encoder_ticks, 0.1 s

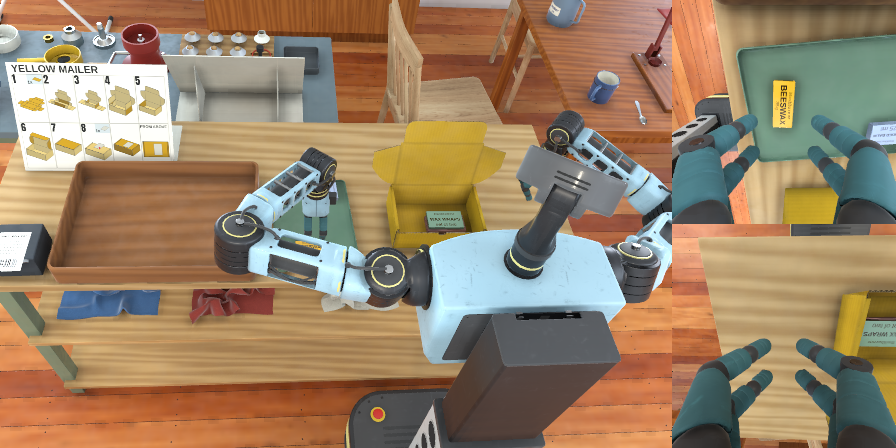R joints 65 53 -59 107 -103 105 138, 463 -240 168, 0 -3 -100, 0 100 -3, 24, tips 19 -20 131, 19 20 131, -19 20 131, -19 -20 131. L joints 107 79 -119 118 -92 78 37, 403 339 111, 1 -1 -100, 100 -2 1, 52, tips 19 34 131, 19 -34 131, -19 -34 131, -19 34 131. Torso joints 697. Base. Camera -476 421 1275, 60 -9 -79, -7 -100 7
2790,2651,1372,3267,881,3240,3623,24,19,-20,131,19,20,131,-19,20,131,-19,-20,131,3269,2947,699,3386,996,2930,2466,52,19,34,131,19,-34,131,-19,-34,131,-19,34,131,697,0,0,2048

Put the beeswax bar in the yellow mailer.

2791,2650,1371,3267,880,3241,3624,24,19,-20,131,19,21,131,-19,20,131,-19,-20,131,3268,2955,699,3383,990,2937,2441,53,19,35,131,19,-35,131,-19,-35,131,-19,35,131,697,0,0,2048
